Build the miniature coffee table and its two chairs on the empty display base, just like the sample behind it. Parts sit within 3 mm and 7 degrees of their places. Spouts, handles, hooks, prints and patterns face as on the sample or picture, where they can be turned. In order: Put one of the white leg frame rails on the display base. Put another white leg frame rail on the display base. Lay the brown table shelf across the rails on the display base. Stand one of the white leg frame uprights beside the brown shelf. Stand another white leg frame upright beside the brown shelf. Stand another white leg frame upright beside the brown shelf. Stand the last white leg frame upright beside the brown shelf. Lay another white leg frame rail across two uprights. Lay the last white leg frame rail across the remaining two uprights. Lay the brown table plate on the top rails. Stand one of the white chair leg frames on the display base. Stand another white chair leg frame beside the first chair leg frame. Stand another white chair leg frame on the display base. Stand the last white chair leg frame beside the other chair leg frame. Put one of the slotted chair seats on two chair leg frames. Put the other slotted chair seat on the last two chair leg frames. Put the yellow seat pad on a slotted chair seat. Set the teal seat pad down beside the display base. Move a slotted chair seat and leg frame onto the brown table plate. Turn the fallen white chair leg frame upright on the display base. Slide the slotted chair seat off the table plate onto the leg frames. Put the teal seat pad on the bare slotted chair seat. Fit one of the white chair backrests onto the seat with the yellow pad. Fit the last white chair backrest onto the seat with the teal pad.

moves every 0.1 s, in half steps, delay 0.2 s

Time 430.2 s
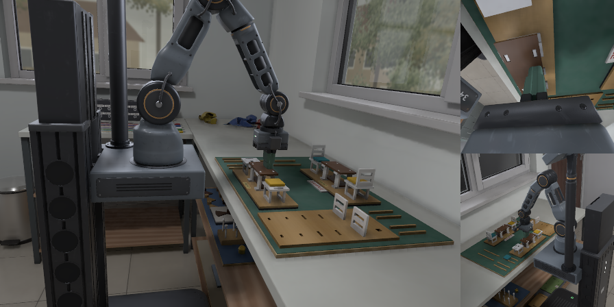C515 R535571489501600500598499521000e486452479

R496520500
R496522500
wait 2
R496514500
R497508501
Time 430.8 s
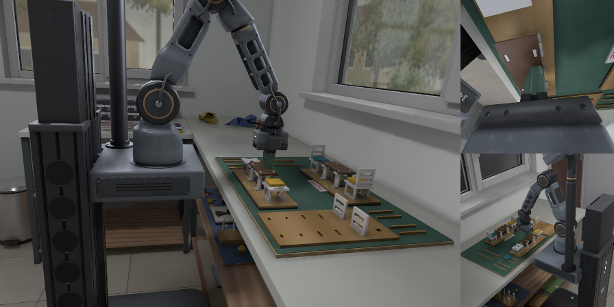C515 R535571489501600500598499522000e486452479

R497502501
R497494501
R499482502
R500472507500500500540
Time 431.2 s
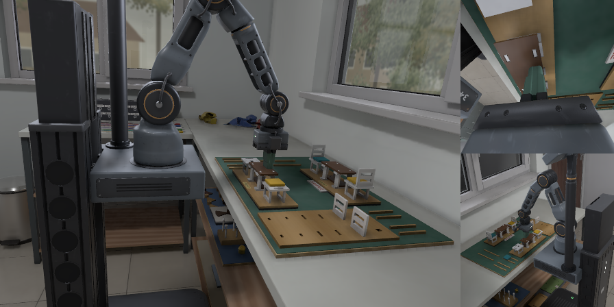C515 R535571489501600500598499522000e486452479

R496474532500500500540
R489482560500500500540
R484492588500500500540
R482500605500500500540
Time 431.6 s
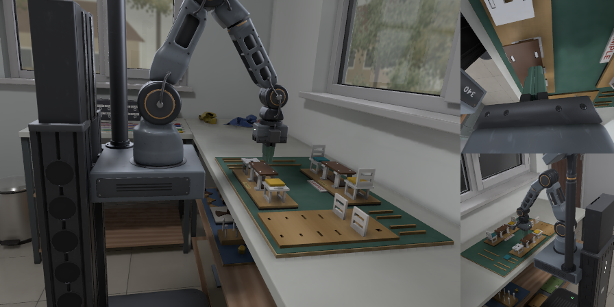C515 R534566493501600500598499521004e482451479

R480508611500500500540
R479514610500500500532
R481522609
R482532607
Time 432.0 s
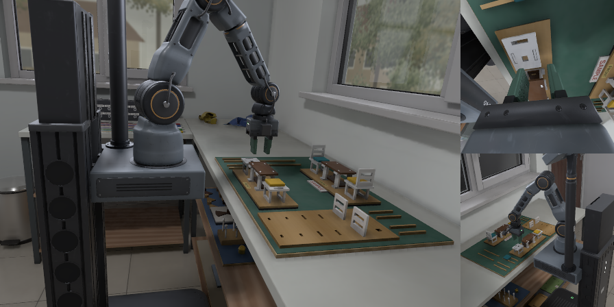C515 R530566515501600499598499521040e481452487

R485546595
R486556577
R491554548
R497544521
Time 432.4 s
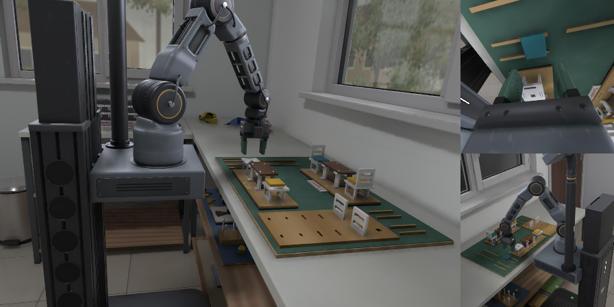C515 R526574537501600499598499521058e485457499

R500524504
R500510500
hold
R501500498
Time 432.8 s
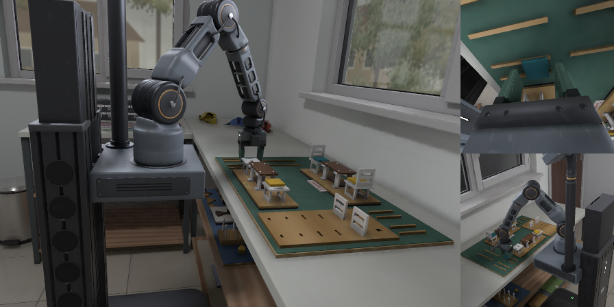C515 R525581541501600500598499521058e489463507

hold
hold
R499508502500502500500
R498514503
R499518502500502500500
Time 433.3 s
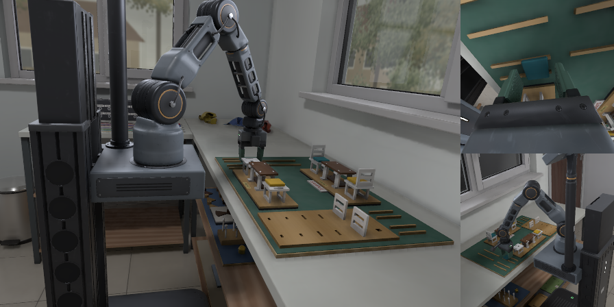C515 R525581541501600500598499521058e489463506

R500516500500500500479
R500512500
R500508500
hold
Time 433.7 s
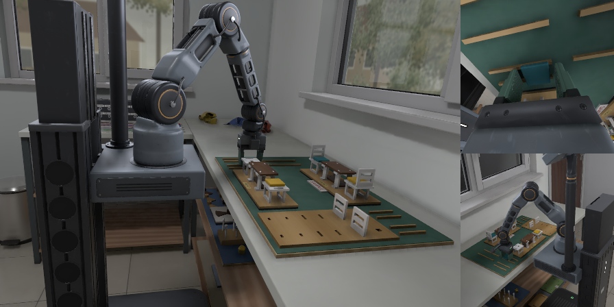C515 R525585541501600500598499520058e491465508

hold
hold
hold
hold
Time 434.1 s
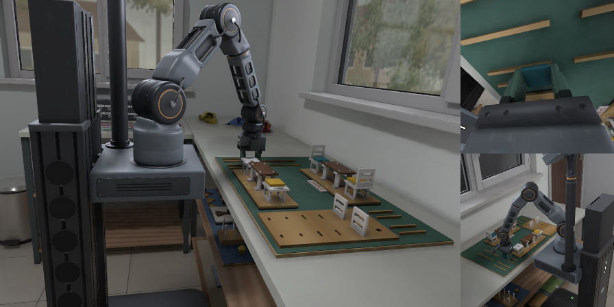C515 R525586541501600500598499521044e491465509

hold
R500486500500500500492
R499468497
R499444486
R500428468
R499432442498500499500
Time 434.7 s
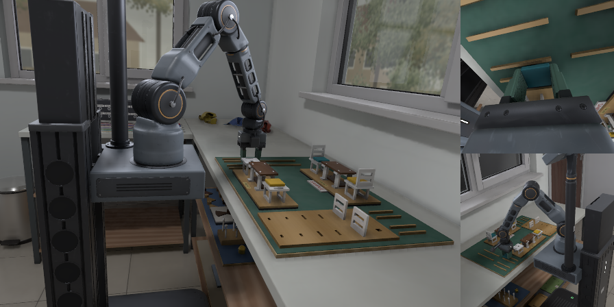C515 R525581541501600500598499521044e490464507

R497448420496500500500
R498474411
R498494411
R498510435
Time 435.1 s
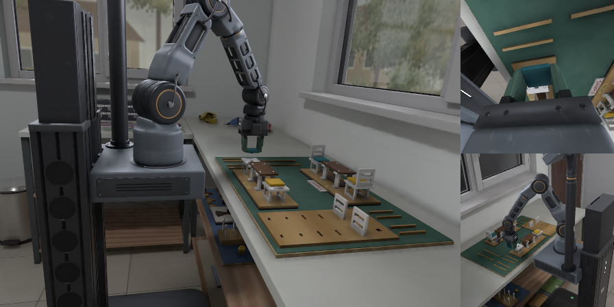C515 R525568528502600499598499521044e482454496

R500516461498498499500
R500512484
R500504496498500499500
hold
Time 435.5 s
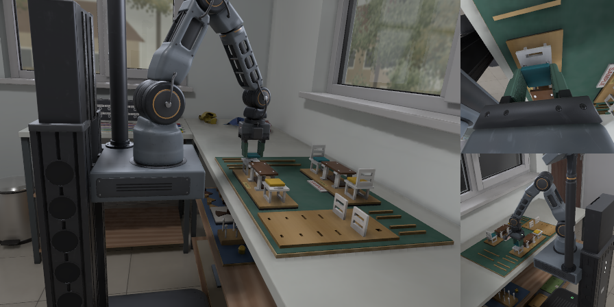C515 R525570515502600498598499522044e481452489

hold
R500504500502500501500
R500508500505500503500
R502510501
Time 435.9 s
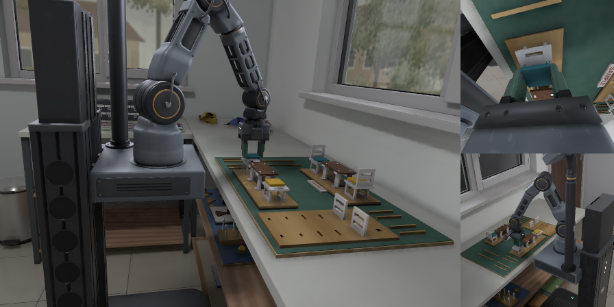C515 R524570515502600497598499521044e481452490

R502510501
R499508502
R499508502
R500508500
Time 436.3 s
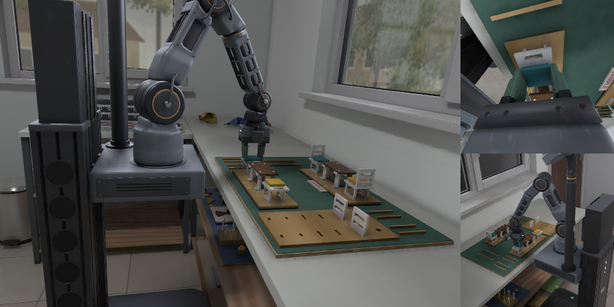C515 R525573516501600500598500521044e483453490

R500508500
hold
hold
R498504499
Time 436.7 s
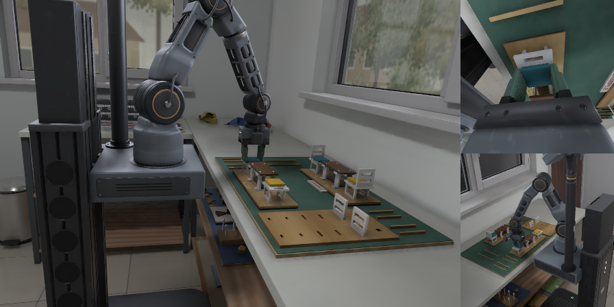C515 R525574516501600500598499521044e484454491

R498508499
hold
R498508499500500500500
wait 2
R500504500500500500511
R502500501
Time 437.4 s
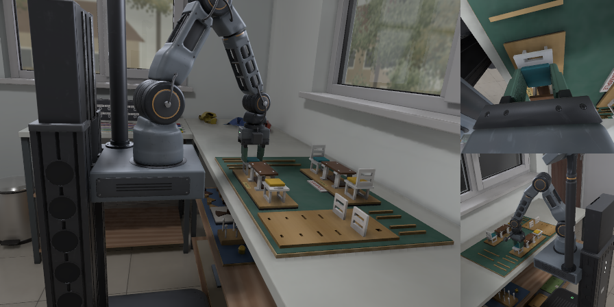C515 R524574516501600500598499521044e484454491

hold
hold
hold
hold
hold
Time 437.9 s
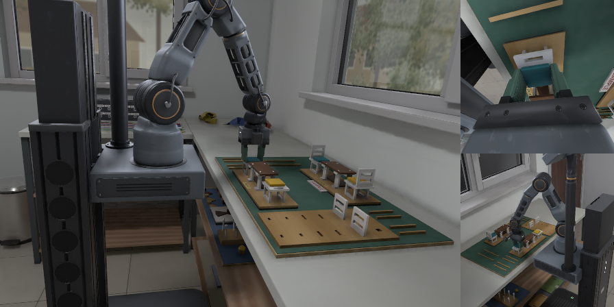C515 R525574516501600500598499521049e484454491

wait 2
R501484498
R503470495500502500511
R511470476500506500500
R523480456500512500500
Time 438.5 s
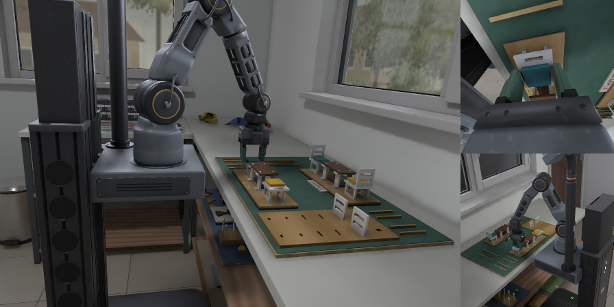C515 R525573516501600500598499521055e483453490

R536488438500522500500
R541492429500532500500
R543496425500538500500
R544496424500540500500
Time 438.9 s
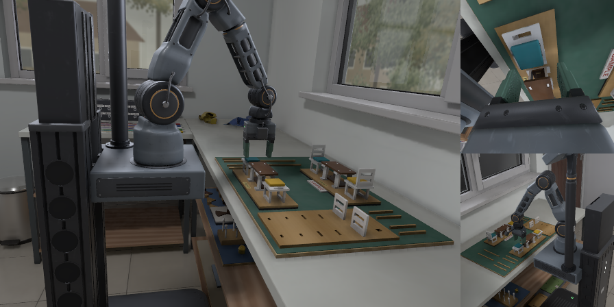C515 R529568507501600500599499512066e481451485

R544498424500540500500
R544498424500538500500
R544498424498538499500
R543498425497538501500
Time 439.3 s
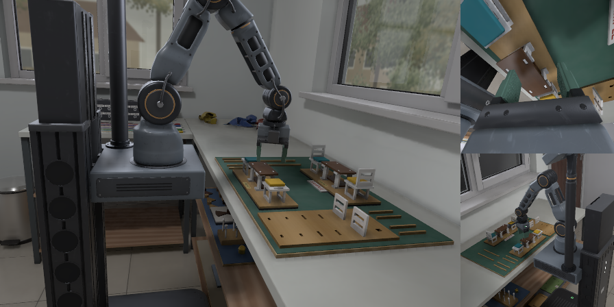C515 R539567489501600500598499480066e486452477

R543500425499540502500
R544500424500540500500
R542500423498538499500
R543500425498538499500
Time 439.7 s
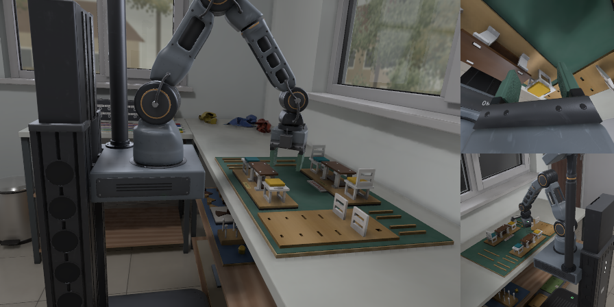C515 R547566475500600500590500457066e490454473

R543500425500538500500
R543500425500538500500
R543502425498538499500
R543502425498538499500
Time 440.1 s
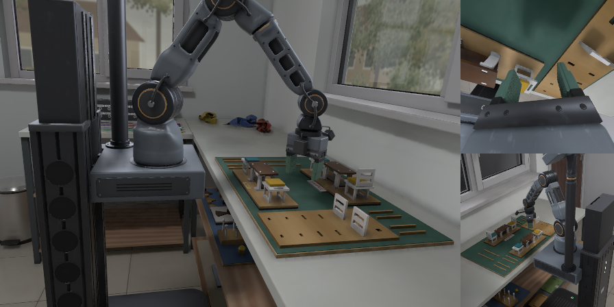C515 R556566459500600500574500433066e496458466

R543502425500538500500
R541502424500538500500
R543504425498538499500
R543504425498538499500
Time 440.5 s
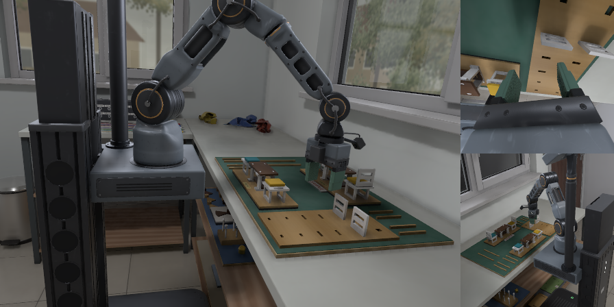C515 R565567442500600500553500415066e502463459

R542506427500534500500
R540510431500526500500
R527516453498514499500
R513520477498506499500
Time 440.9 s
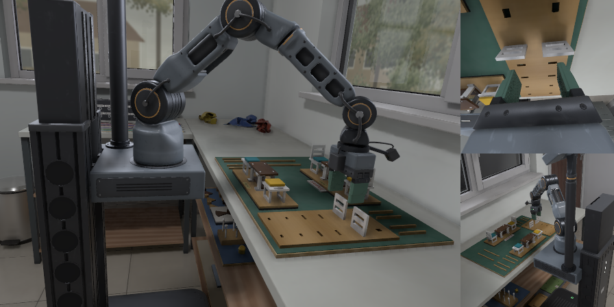C515 R574567426500600500528500404066e508471451

R503514495
hold
hold
hold
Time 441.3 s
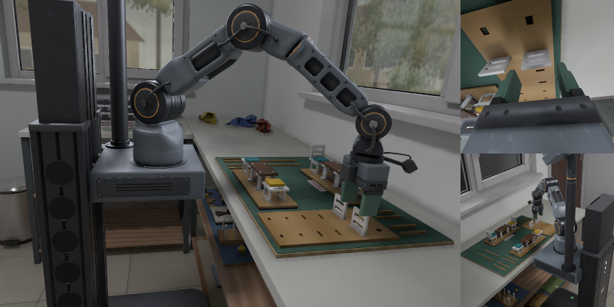C515 R578571420500600499521499402066e511476448

R500524500
R500548500
R500560500
R500554500501500498460
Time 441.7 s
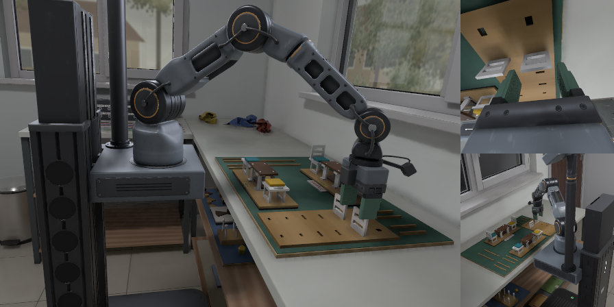C515 R578574420500600499521499402066e512477447

R500540500501500498460
R500526500500500500460
R500512500
R500504500500500500460
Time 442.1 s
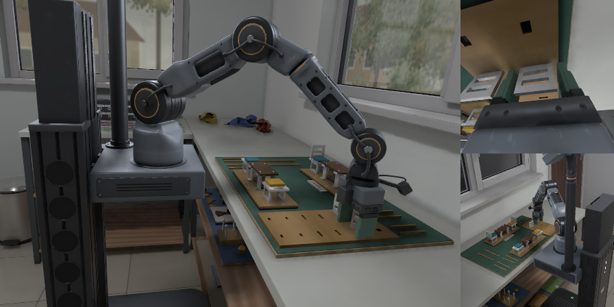C515 R578584420501600500521500402061e515483446

R500500500500500500490
R500500500500500500490
R500500500500500500490
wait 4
R500484500
R499464502500502500500
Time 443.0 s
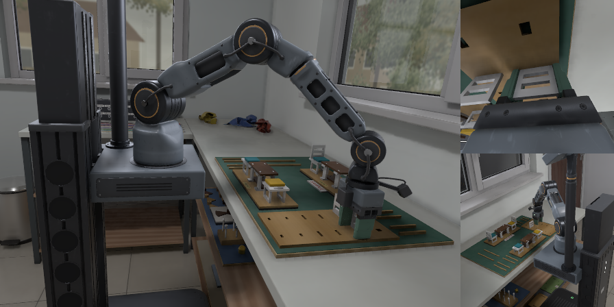C515 R578585420501600500521500402052e516484446

R494446506500514500500
R490442510500526500500
R482448515500534500500
R477458519500538500500
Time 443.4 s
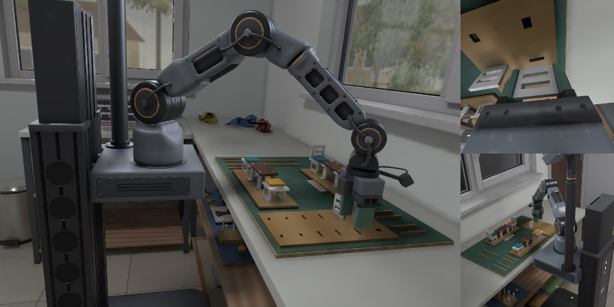C515 R577577420501600500514499401052e514480447

R473466524500538500500
R470470529502538501500
R466476531502538501500
R464480530500538500500
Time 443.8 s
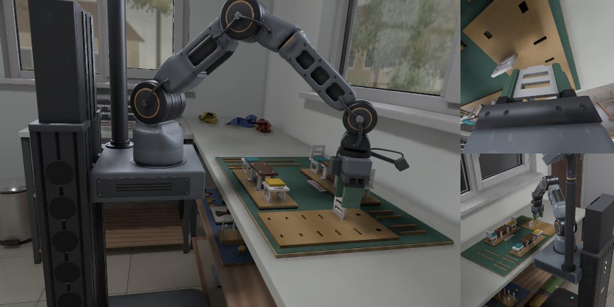C515 R572569425501600499487499401052e508471450

R464484530500538500500
R463486532500536500500
R462490534499536502500
R462492534501538503500
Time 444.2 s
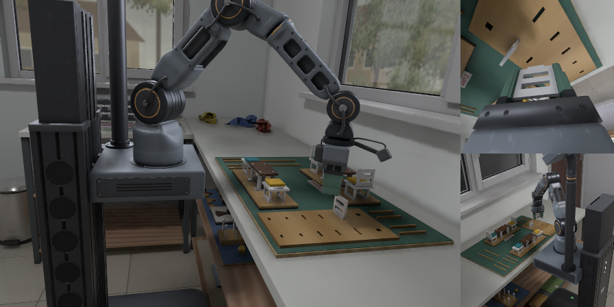C515 R564564432501600499460500409052e501464454

R462496534502538501500
R462498534500538500500
R462498534500538500500
R463500532500538500500
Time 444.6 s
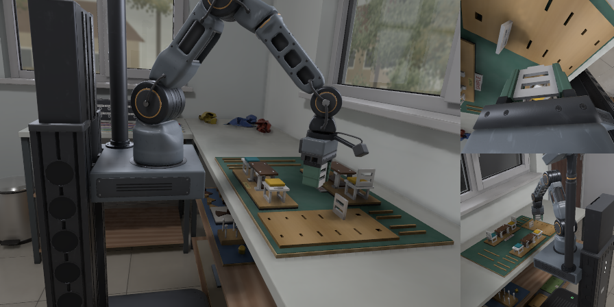C515 R556563439501600499436500423052e496459458

R462502534500538500500
R462504534500538500500
R462508534500538500500
R463510532502538501500
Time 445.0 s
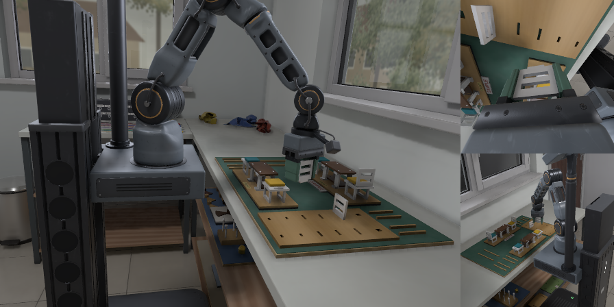C515 R548563446501600499417500444052e490455462

R464514530502536501500
R467518530500534500500
R473524524500526500500
R482524515500516500500
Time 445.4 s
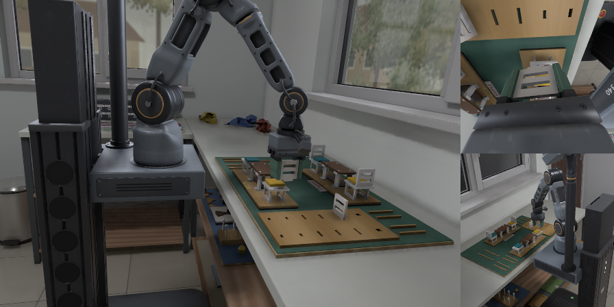C515 R541566453501600499405501469052e486452464

R492516507
hold
hold
R500500500
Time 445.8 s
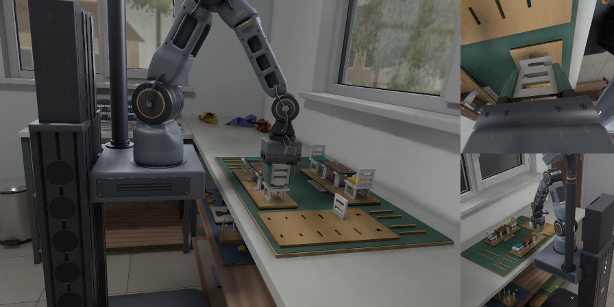C515 R537570456501600499402501479052e487453465

R500502500
R500508500
R500514500500502500500
R502514501
R502510501
R500508500
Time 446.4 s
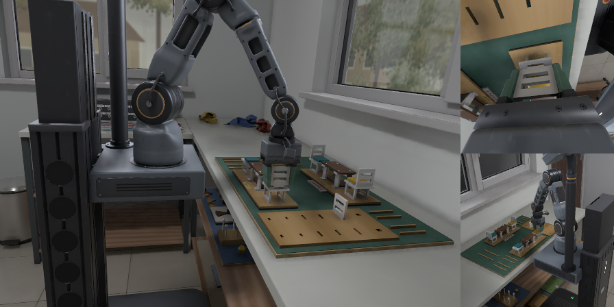C515 R537572456501600499402501479052e488453465

R500512500
R498514499
R497514501
hold
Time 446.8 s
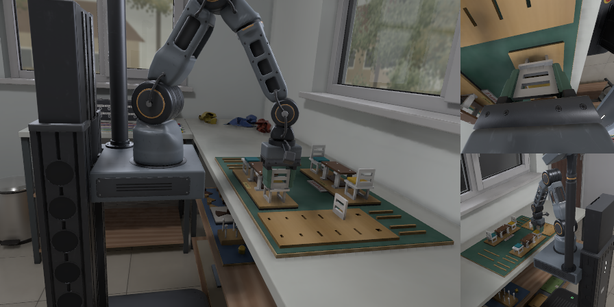C515 R538573456501600499402501479052e490454465

hold
R497512501
hold
R497510501502500501510
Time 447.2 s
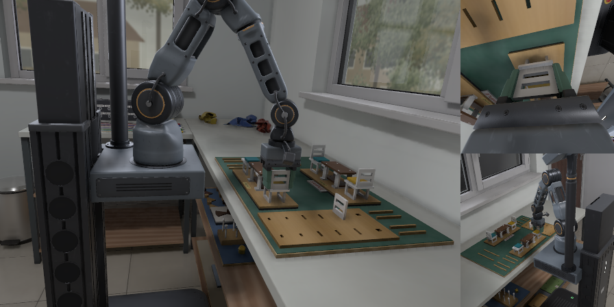C515 R538574456501600499402501480052e490454465

R499506502
R501500503500498500500
R502498501
R500500500500500500500
R500500500
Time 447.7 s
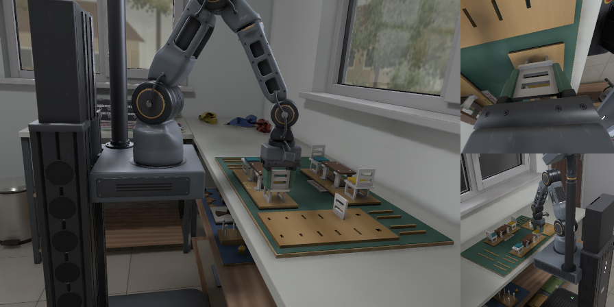C515 R538574456501600499402501479052e490454465

hold
hold
hold
hold
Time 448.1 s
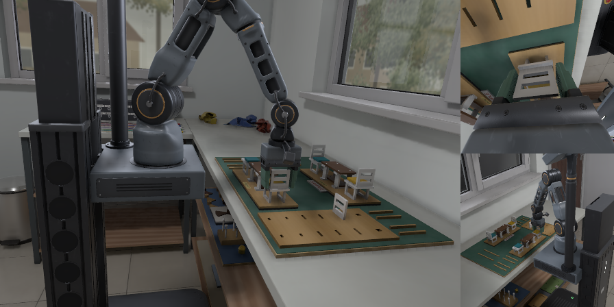C515 R538574456501600499402501479062e490454465

hold
R500484500
R500464500500500500504
R500436500
R501420498
R506432497500496500500
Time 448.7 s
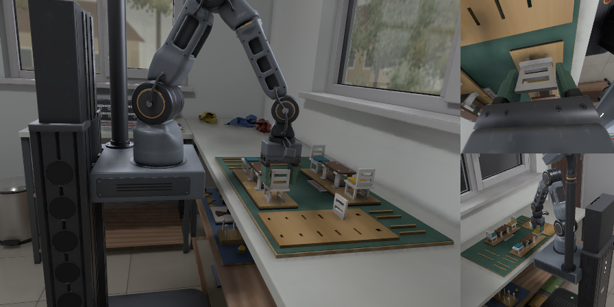C515 R538570456501600499402501479062e487453466

R513458494500492500500
R524484491499482502500
R528498488499472502500
R531504486500466500500
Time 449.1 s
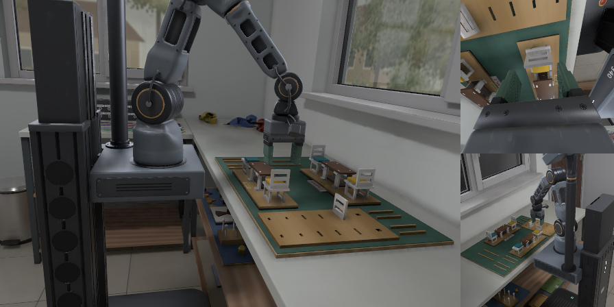C515 R539556455502600499403501476066e477449467

R531504486500462500500
R530506487500462500500
R530506487500462500500
R530506487500464500500
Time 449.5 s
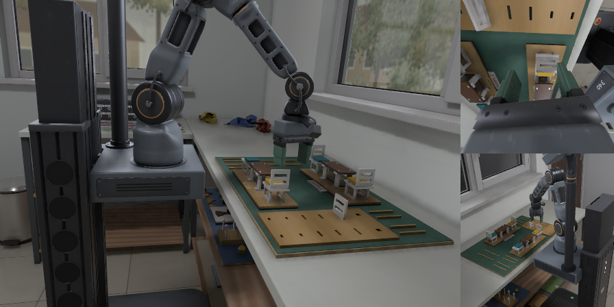C515 R545556452501600498411500454066e482451466

R530506487500464500500
R530508487500464500500
R530508487500462500500
R530508487500462500500
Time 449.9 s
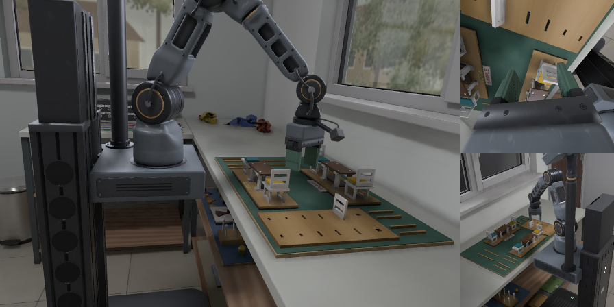C515 R552558450501600499427500432066e488453464

R530508487500464500500
R529510486500464500500
R529512486500464500500
R530512487500462500500
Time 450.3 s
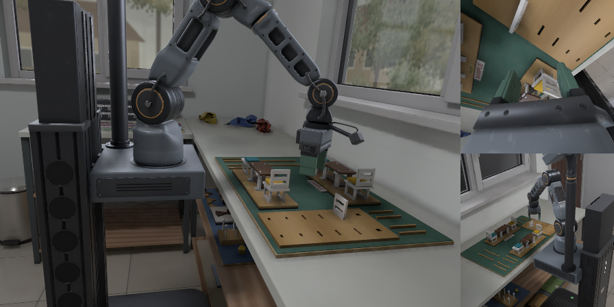C515 R558559447501600499448500414066e493456462

R530512487500462500500
R528514488500464500500
R528514488500464500500
R528516488500464500500
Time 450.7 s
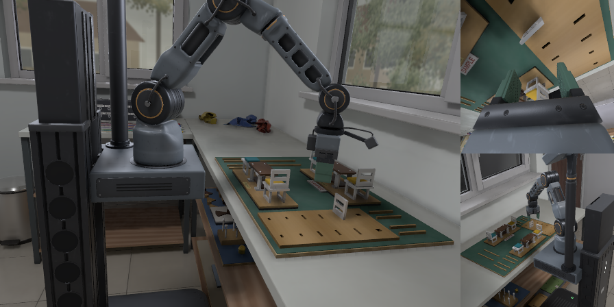C515 R565562444501600499477500403066e500461460

R525518489500464500500
R522522490500464500500
R521522491500466500500
R515524495500474500500
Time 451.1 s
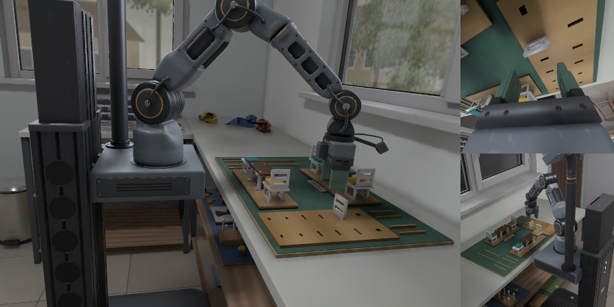C515 R570565442501600500501500400066e504465459

R508522498500484500500
R503514499
R503506499500498500500
R500500500
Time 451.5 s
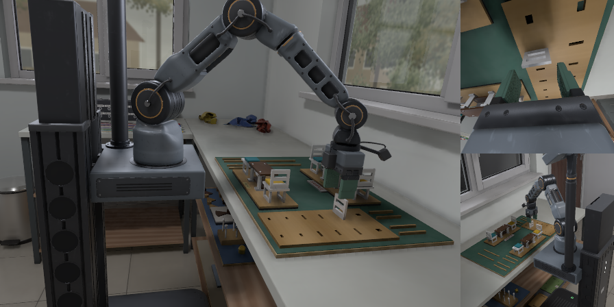C515 R573570440500600500520500402066e508469457

hold
hold
R500500500
R500514500
R500538500
